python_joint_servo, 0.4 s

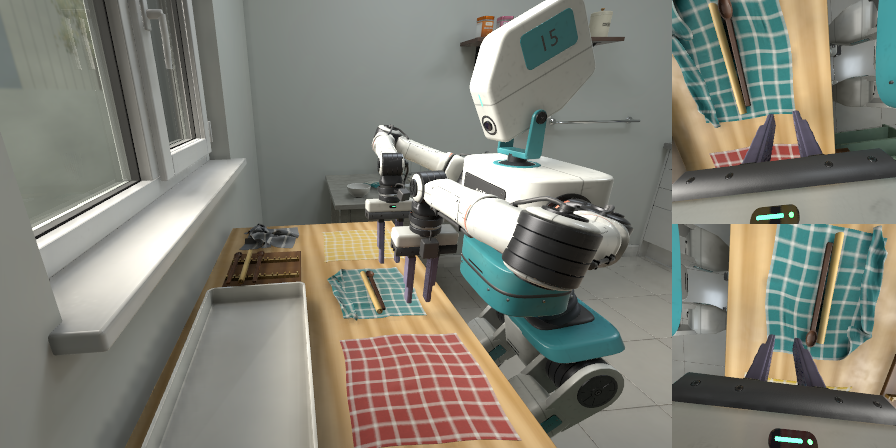R joints 113 36 -100 123 -72 78 -7, 344 -90 50, 1 9 -100, 100 2 1, 32. L joints 108 43 -93 128 -73 84 -4, 325 116 53, 0 -9 -100, -100 -1 0, 32. Torso joints 211. Base. Camera 561 803 485, -7 -94 -34, -100 8 -1
right.servo_j([1.971, 0.631, -1.741, 2.144, -1.259, 1.369, -0.119])
right.gripper.move(0.032)
left.servo_j([1.888, 0.744, -1.626, 2.238, -1.283, 1.464, -0.073])
left.gripper.move(0.032)
torso.move(0.211)
base.move(0.000, 0.000, 0.000)

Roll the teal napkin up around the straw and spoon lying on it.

right.servo_j([1.941, 0.664, -1.769, 2.191, -1.302, 1.346, -0.108])
left.servo_j([1.848, 0.669, -1.659, 2.226, -1.346, 1.433, -0.017])
